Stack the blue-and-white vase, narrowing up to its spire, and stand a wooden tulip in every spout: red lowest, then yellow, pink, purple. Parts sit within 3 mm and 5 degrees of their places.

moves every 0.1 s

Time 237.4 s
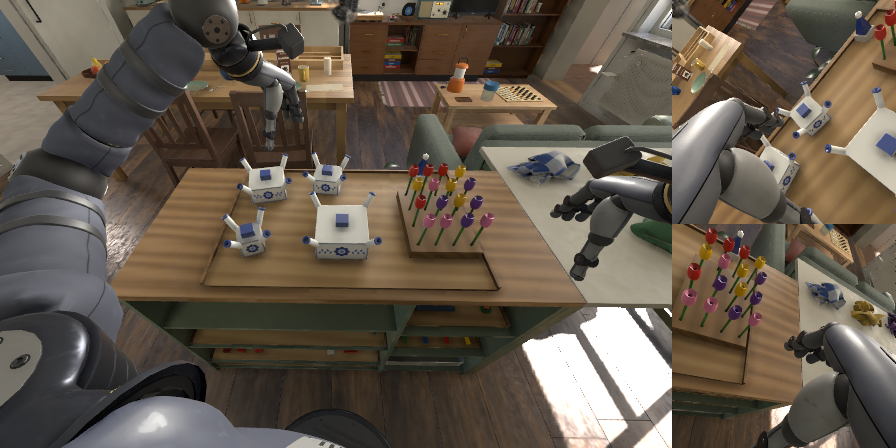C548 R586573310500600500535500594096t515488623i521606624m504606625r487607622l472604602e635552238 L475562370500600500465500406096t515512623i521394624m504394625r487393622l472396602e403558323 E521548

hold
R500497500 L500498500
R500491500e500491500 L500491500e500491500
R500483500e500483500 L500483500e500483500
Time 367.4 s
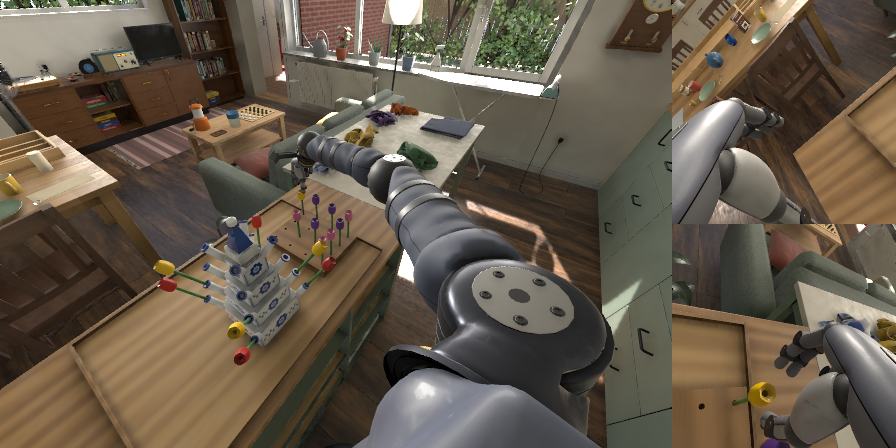C543 R468629440499600500461500592046t515517624i524577625m506577625r490541566l478539559e527569355 L363562261500600500572500431096t515512623i521394624m504394625r487393622l472396602e378558176 E454543

R498521501
R498525501m500495500
R500521501t500504500i500496500m500495500
R500513500i500496500m500495500
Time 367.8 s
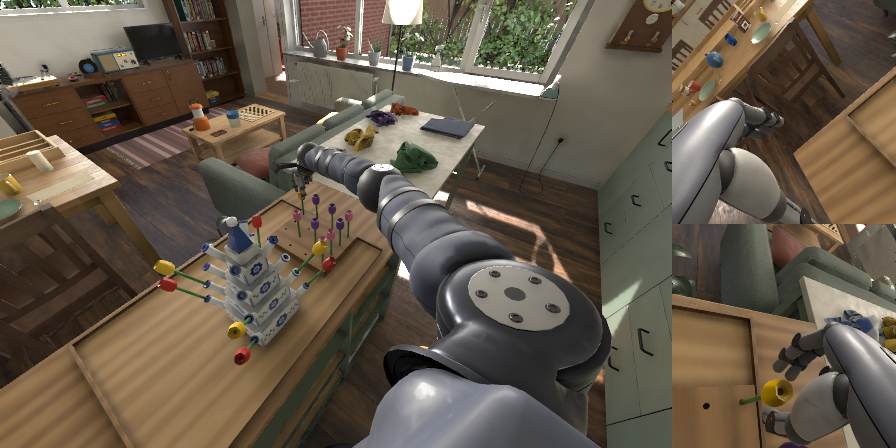C543 R468639440500600500461500592035t515522624i524572625m506571625r490541566l478539559e522573353 L363562261500600500572500431096t515512623i521394624m504394625r487393622l472396602e378558176 E454543

Rt500503500i500496500m500495500
Rt500504500i500496500m500495500
Rt500504500i500496500m500495500
Rt500504500i500496500m500495500
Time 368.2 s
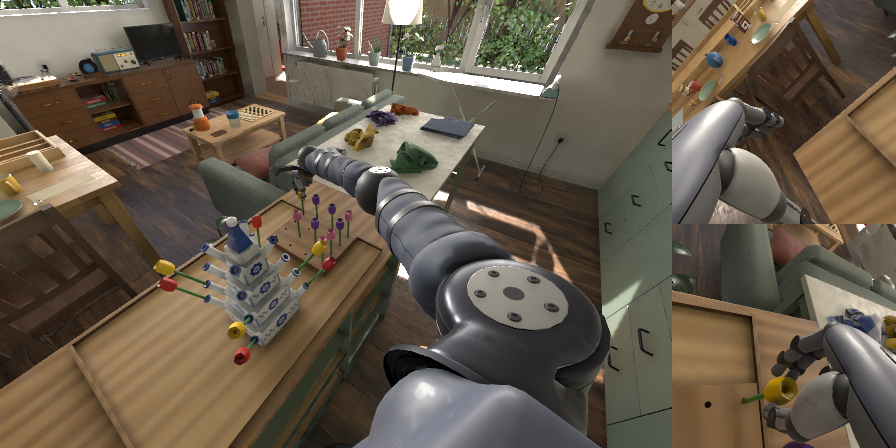C543 R468640440500600501461499592026t515525624i524567625m506565625r490541566l478539559e522574353 L363562261500600500572500431096t515512623i521394624m504394625r487393622l472396602e378558176 E454543

Rt500501500i500496500m500498500
Rt500499500i500496500m500500499
Ri500495500
Rt500502500i499500500m500499500
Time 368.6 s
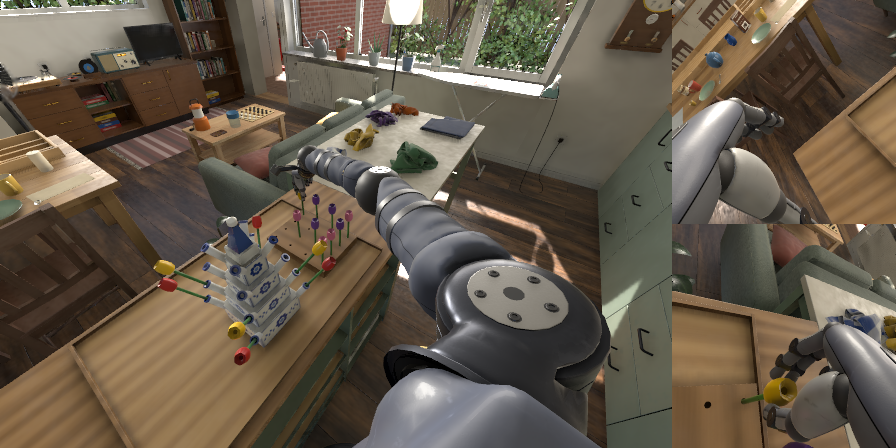C543 R468640440500600501461499592024t515524625i524562625m506564625r490541566l478539559e522574353 L363562261500600500572500431096t515512623i521394624m504394625r487393622l472396602e378558176 E454543

Rt501509498i499499499m500496499r500500499
R500498500t501511498i499498499m500495499r500500497l501500497
R500490500t501510498
R500480500t501510498i499495499m500494498r500500497
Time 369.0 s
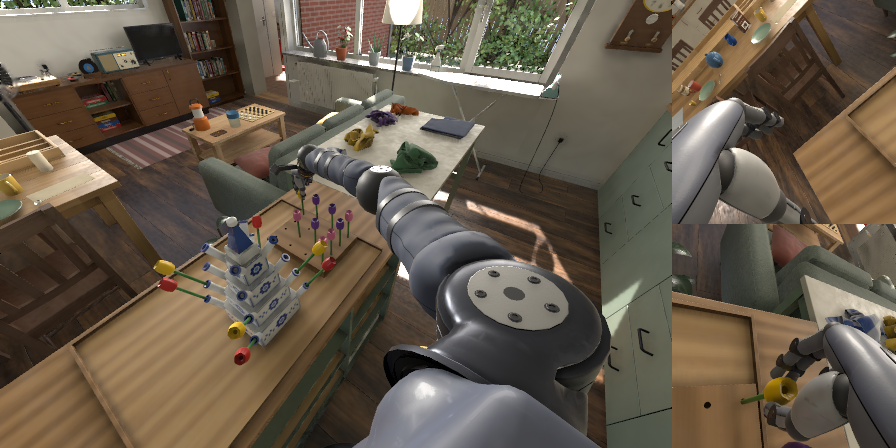C543 R468639440500600501461500592022t515527624i524563625m506563625r490541564l479539558e523573354 L363562261500600500572500431096t515512623i521394624m504394625r487393622l472396602e378558176 E454543

R501471499t501512497i499494498r499500497l501500498
R501465497499499500500m500493497l501500498
R500460493496497500500t501513497i499493498m500493497r500500497l500500498e511478506
R499458488492495500500m500492497l500500498
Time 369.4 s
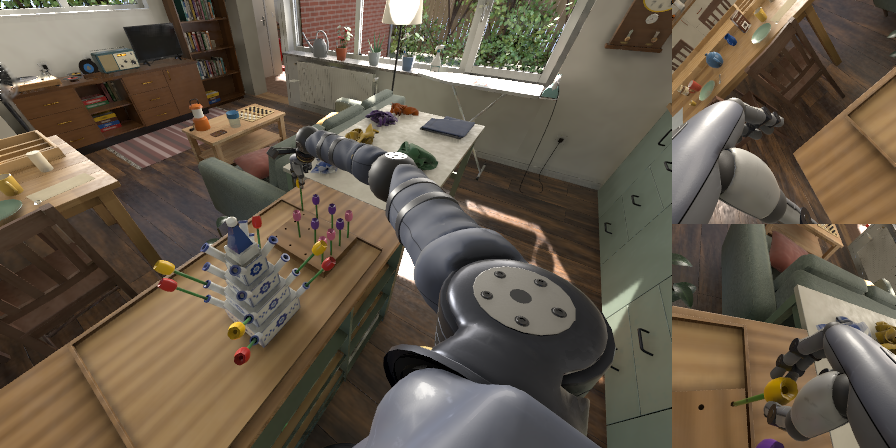C543 R468626440500600500460500592021t515527624i524563625m506563625r490540561l479539555e528566356 L363562261500600500572500431096t515512623i521394624m504394625r487393622l472396602e378558176 E454543

R498456483490494500500t501514496r500501497l500500498
R495456478488493501500t501516496i499493498l500501498
R492458475488492501500t501518495i499492498m499491497r500501497
R488461472487492500500l500501499
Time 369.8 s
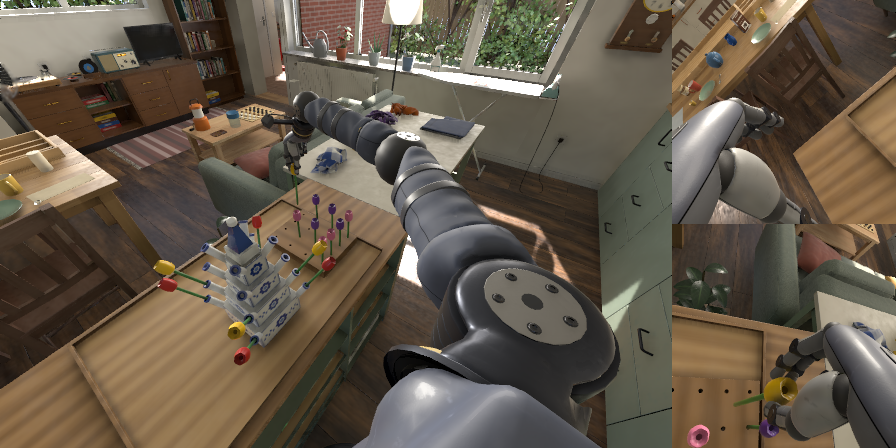C543 R466607431500599485452514587021t515527624i524562625m507563625r490541558l479540553e530558357 L363562261500600500572500431096t515512623i521394624m504394625r487393622l472396602e378558176 E454543

R484465469487492500500r500501498l500501499
R479471466487492500500
R476479464487492500500
R472486462487492501500e482493497
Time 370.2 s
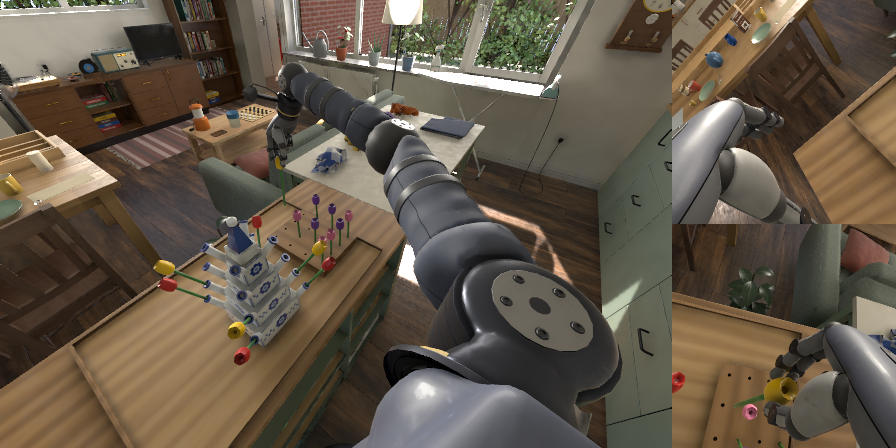C543 R458592415504593465441531575020t515527624i524562625m506563626r490542556l478541551e524552356 L363562261500600500572500431096t515512623i521394624m504394625r487393622l472396602e378558176 E454543

R470496462488492501500e482496497
R469505463489493500500
R471514465490494500500
R475520468490495500500
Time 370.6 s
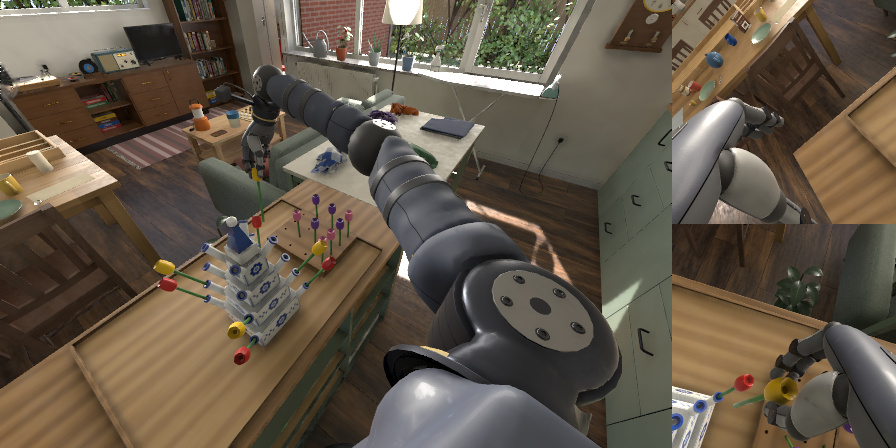C543 R445593398508586450433542562020t515527624i524562625m506563626r490542556l478541551e517553355 L363562261500600500572500431096t515512623i521394624m504394625r487393622l472396602e378558176 E454543

R484521476493496500500
R493517485495497501500
R498509493
R500503498
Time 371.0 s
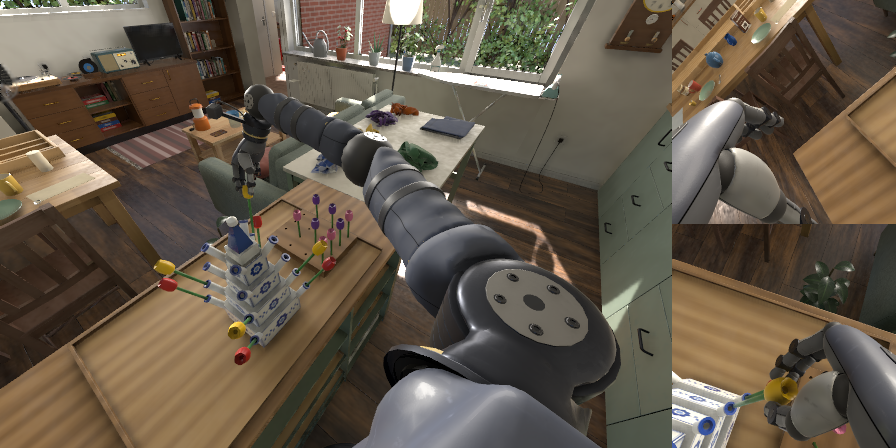C543 R441600390510582444431546555020t515527624i524562625m506563626r490542556l478541551e515557354 L363562261500600500572500431096t515512623i521394624m504394625r487393622l472396602e378558176 E454543

hold
hold
R500502499499500499500
R501505497
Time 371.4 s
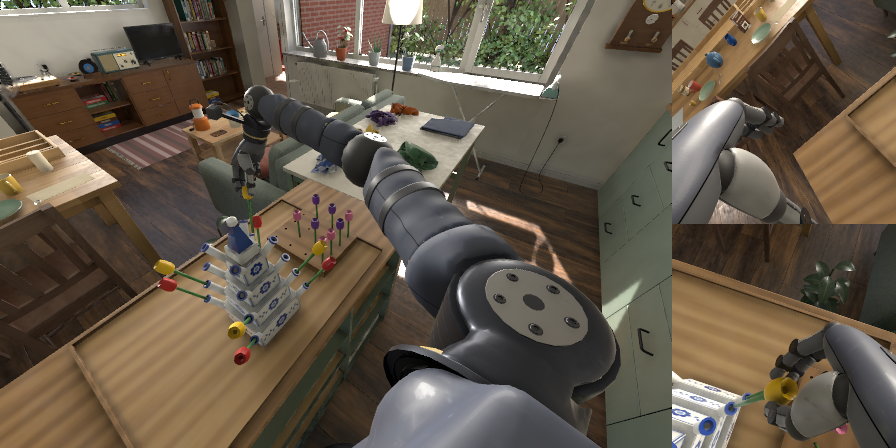C543 R441600390510582444431546555020t515527624i524562625m506563626r490542556l478541551e515558354 L363562261500600500572500431096t515512623i521394624m504394625r487393622l472396602e378558176 E454543

R502509495
R502510493500499500500
R502513491
R502516489
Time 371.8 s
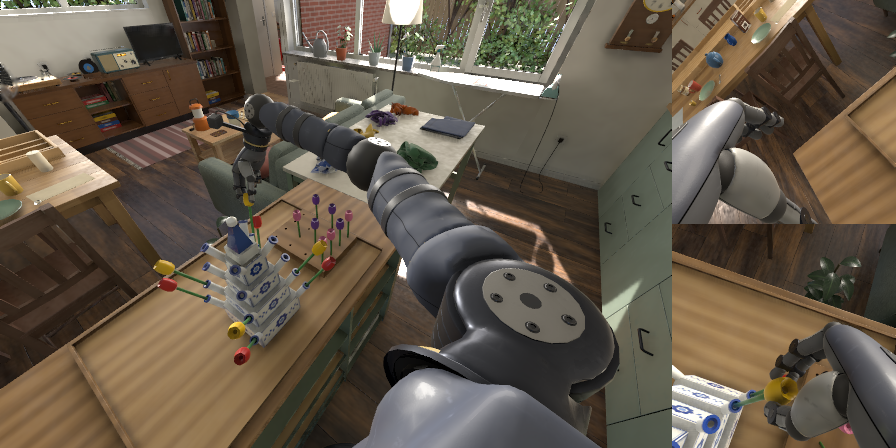C543 R441605387511582443430547554020t515527624i524562625m506563626r490542556l478541551e518561354 L363562261500600500572500431096t515512623i521394624m504394625r487393622l472396602e378558176 E454543

R502514490
R502511492
R501506495t500517495m500490495r499501499l500501499
hold
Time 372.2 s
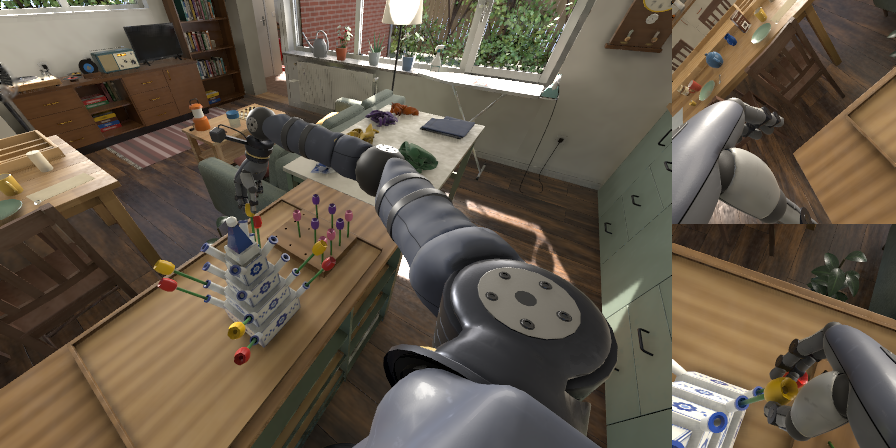C543 R442610384511582443430547554020t515527624i524562625m506563626r490542556l478541551e521564355 L363562261500600500572500431096t515512623i521394624m504394625r487393622l472396602e378558176 E454543

hold
R500499501t501513497i499494498m500493497
Rt500504499i500498499m500497499
Rt500499500i500501500m500501500
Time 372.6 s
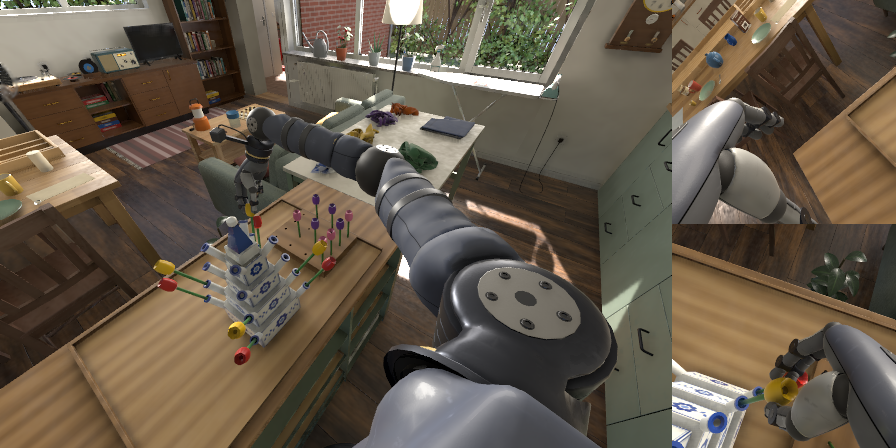C543 R442610384511582443430547554020t514527624i524562625m507563625r490543555l478542550e521564355 L363562261500600500572500431096t515512623i521394624m504394625r487393622l472396602e378558176 E454543

Rt500498500i500502500m500502500
Rt500497500i500504500m500503500
Rt500496500i500505500m500504500
R500499501t501489500i500513500m500512500r500499502l500499501
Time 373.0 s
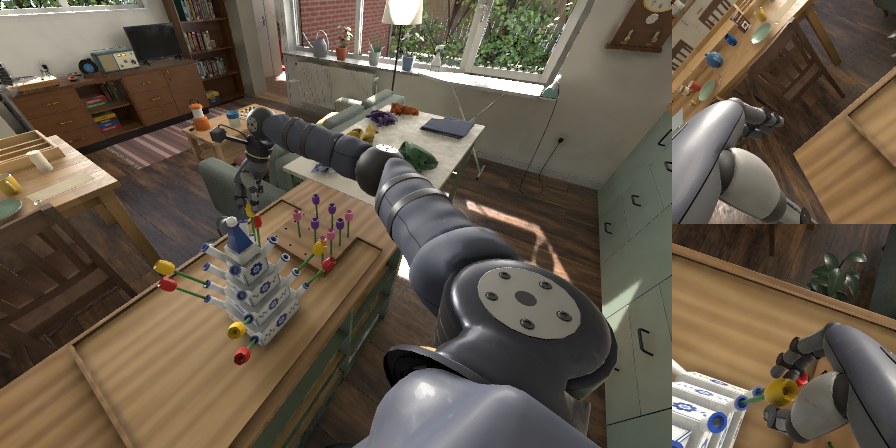C543 R442610384511582443430547554028t514523624i524566625m507566625r490543555l478542550e521564355 L363562261500600500572500431096t515512623i521394624m504394625r487393622l472396602e378558176 E454543

R499492505t501493500r500498506l501498505
R499486510r500498505l501497505
R503486512501499500500r500499507l501498506
R509491514502497501500l500500503
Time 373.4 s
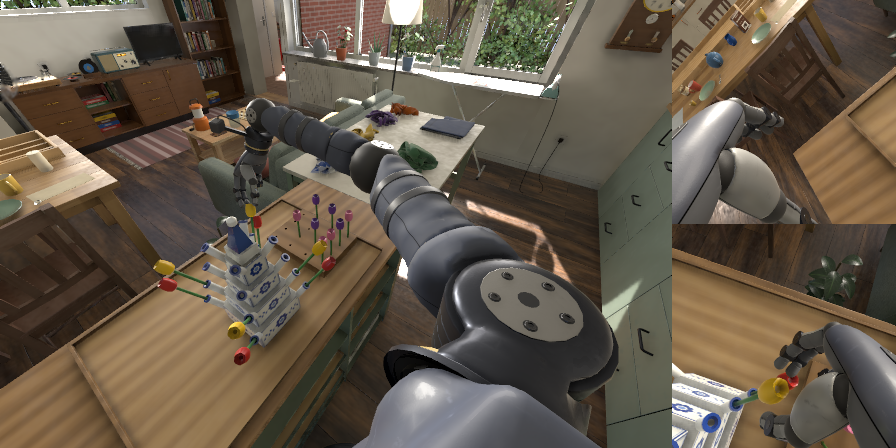C543 R442606387511582444430547554046t515517624i524577625m507577625r490541561l478539556e518561355 L363562261500600500572500431096t515512623i521394624m504394625r487393622l472396602e378558176 E454543

R521498518505494503500r500500504l501500503e515496503
R533504521508492505500
R540508519510490506500r500500502l501500502
R543512515511488506500l500500501
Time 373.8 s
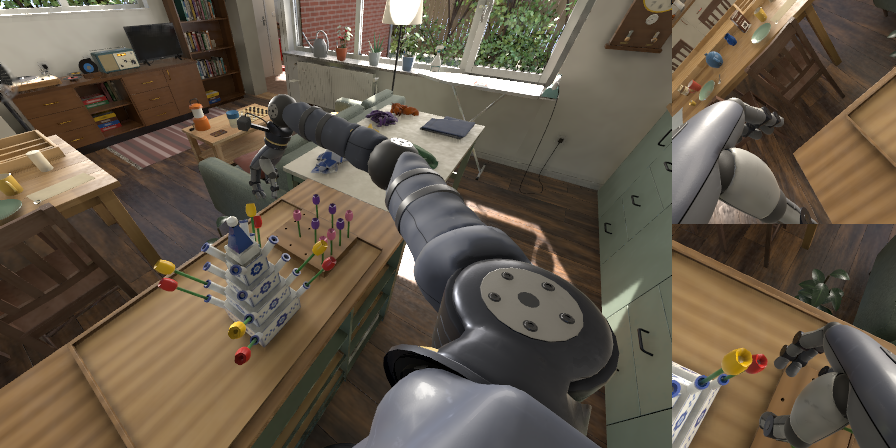C543 R454607396512588454422536550046t515516624i524577625m507577625r490541565l479539559e530561356 L363562261500600500572500431096t515512623i521394624m504394625r487393622l472396602e378558176 E454543

R543514509511487506500
R541516502511487506500
R539518495511487506500
R538519490511487506500
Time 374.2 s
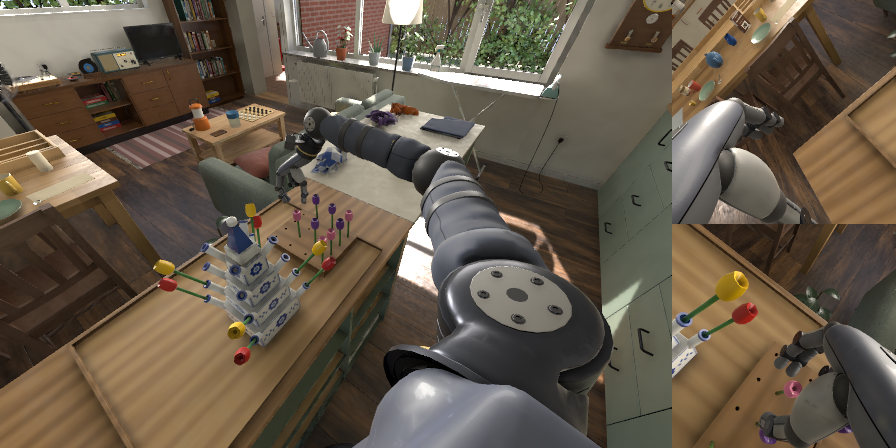C543 R472614398511595472410521538046t515516624i524577625m507577625r490541566l479539559e552566355 L363562261500600500572500431096t515512623i521394624m504394625r487393622l472396602e378558176 E454543

R535519483511487506500e551500486
R531520476511488506500e550495483
R526521470511488506500
R522521467510488506500
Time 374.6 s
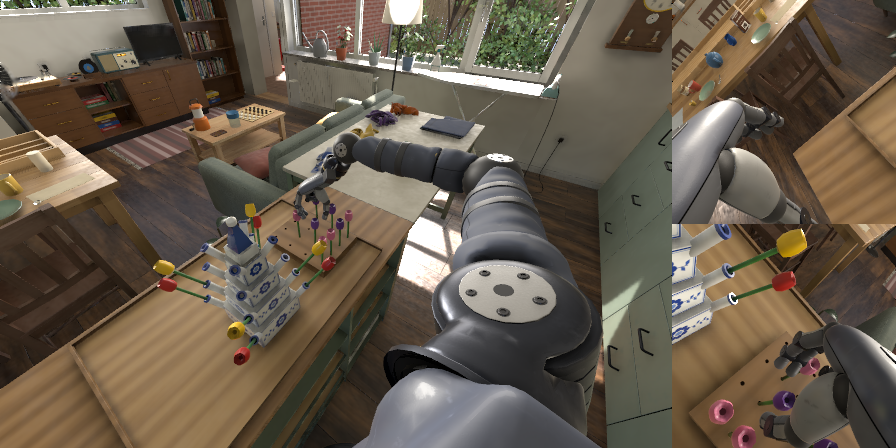C543 R485623390505599491403507523046t515516624i524577625m507577625r490541566l479539559e573564348 L363562261500600500572500431096t515512623i521394624m504394625r487393622l472396602e378558176 E454543

R515519470508490505500
R509515477505493504500
R503509488
R500503497501499500500
